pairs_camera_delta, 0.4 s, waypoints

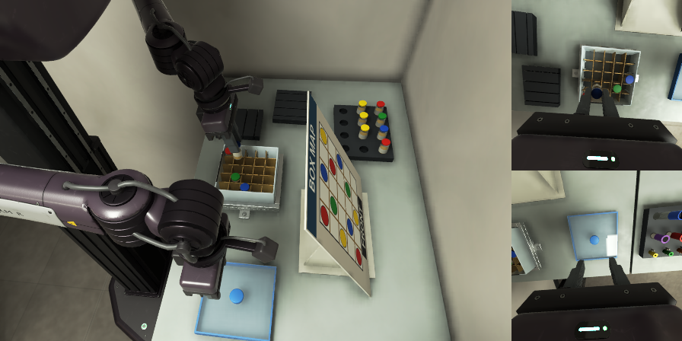R -65 174 579, 5 59 81, -11 81 -58, 46. L -47 -62 785, 25 59 77, -11 81 -58, 19. Base. Camera 708, -5 -59 -80

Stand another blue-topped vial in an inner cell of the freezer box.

R: position x=+0 y=+0 z=+0 | L: position x=+1 y=+1 z=+2 rotation rx=-0.2 ry=+0.1 rz=+0.4 grip=-5 | base forward=+0 left=+0 turn_left=+0.0
